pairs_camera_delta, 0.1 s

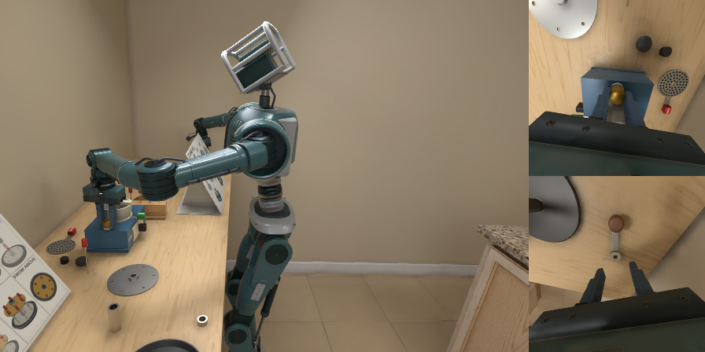R -367 -123 1870, 6 90 44, -65 -30 70, 44. L -502 145 966, -8 94 34, -99 -10 2, 25. Base. Camera 606, 8 -94 -33

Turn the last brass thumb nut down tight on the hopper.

R: position x=+0 y=+0 z=+0 | L: position x=-1 y=+0 z=-1 rotation rx=-2.2 ry=+25.8 rz=+9.2 grip=-25
